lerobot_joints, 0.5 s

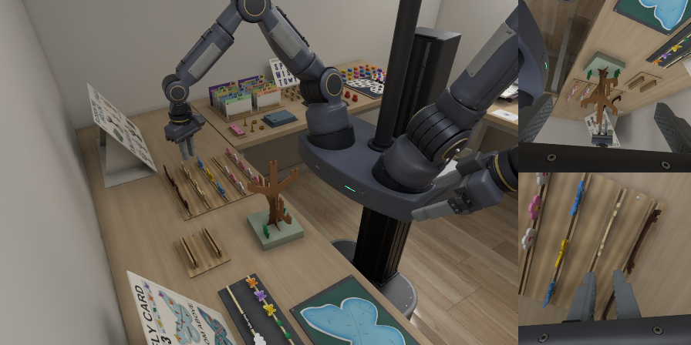R joints 0 36 -22 89 -8 51 56, 495 -346 160, -1 0 -100, 94 35 0, 18. L joints -8 -6 -52 113 18 80 -125, 283 328 314, 18 -66 -73, 97 26 0, 110. Torso joints 579. Base. Camera 816 547 731, -45 -68 -58, -82 57 -4
{"right_j1.pos": -0.3, "right_j2.pos": 36.1, "right_j3.pos": -22.4, "right_j4.pos": 89.4, "right_j5.pos": -7.7, "right_j6.pos": 51.0, "right_j7.pos": 56.5, "right_grip.pos": 16, "left_j1.pos": -7.7, "left_j2.pos": -6.5, "left_j3.pos": -51.9, "left_j4.pos": 112.5, "left_j5.pos": 18.2, "left_j6.pos": 79.8, "left_j7.pos": -125.0, "left_grip.pos": 100, "t1.pos": 579.2, "forward.pos": 0.0, "left.pos": 0.0, "turn_left.pos": 0.0}

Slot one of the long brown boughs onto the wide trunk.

{"right_j1.pos": 12.8, "right_j2.pos": 49.8, "right_j3.pos": -23.8, "right_j4.pos": 71.7, "right_j5.pos": 0.7, "right_j6.pos": 51.8, "right_j7.pos": 61.1, "right_grip.pos": 16, "left_j1.pos": -7.7, "left_j2.pos": -6.5, "left_j3.pos": -51.9, "left_j4.pos": 112.5, "left_j5.pos": 18.2, "left_j6.pos": 79.8, "left_j7.pos": -125.0, "left_grip.pos": 100, "t1.pos": 579.2, "forward.pos": 0.0, "left.pos": 0.1, "turn_left.pos": 0.0}
